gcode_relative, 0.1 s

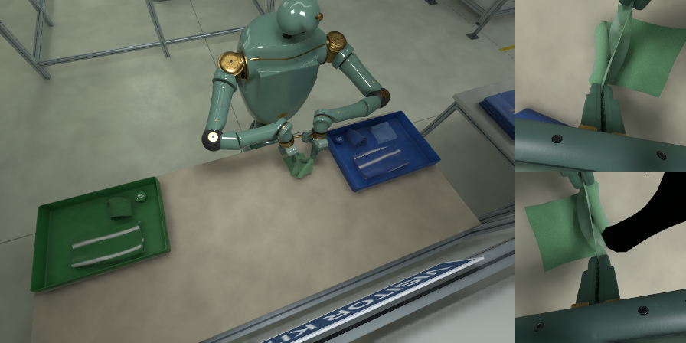R 410 -47 123, 31 29 -91, 95 -4 31, 2. L 418 58 118, 30 -10 -95, -95 -1 -30, 2. Base. Camera 870 -439 1094, -42 19 -89, 34 94 4

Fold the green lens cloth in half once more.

T1 G91 G1 X-1.4 Y0.1 Z-0.7 A0.0 B0.0 C0.0 S2.8
T2 G91 G1 X-1.3 Y-0.3 Z-0.5 A0.0 B0.0 C0.0 S4.8
